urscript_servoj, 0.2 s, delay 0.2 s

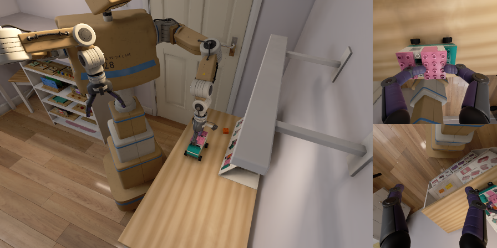R joints 115 15 -88 123 -84 24 109, 284 -123 1081, 0 0 -100, 0 100 0, 126, tips 0 -74 146, 0 74 147. L joints 92 22 -115 74 -67 8 -89, 453 250 884, 0 0 -100, 62 -79 0, 33, tips 0 25 129, 0 -25 129. Torso joints 557. Base. Camera 1023 -150 1660, -62 36 -70, 46 89 5
servoj([2.0067, 0.2648, -1.5417, 2.1433, -1.4600, 0.4196, 1.9078]) # right
rq_move(0) # right
set_thumb([0.000, -0.074, 0.146]) # right
set_index([0.000, 0.074, 0.147]) # right
servoj([1.6017, 0.3846, -2.0056, 1.2881, -1.1634, 0.1314, -1.5484]) # left
rq_move(189) # left
set_thumb([0.000, 0.025, 0.129]) # left
set_index([0.000, -0.025, 0.129]) # left
set_torso([0.557])
set_base([0.000, 0.000, 0.0000])

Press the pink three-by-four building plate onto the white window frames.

servoj([2.0070, 0.2648, -1.5407, 2.1457, -1.4598, 0.4200, 1.9104]) # right
servoj([1.6114, 0.3911, -2.0015, 1.3045, -1.1734, 0.1328, -1.5409]) # left
rq_move(218) # left
set_thumb([0.000, 0.020, 0.128]) # left
set_index([0.000, -0.016, 0.127]) # left
set_base([0.000, 0.000, 0.0001])
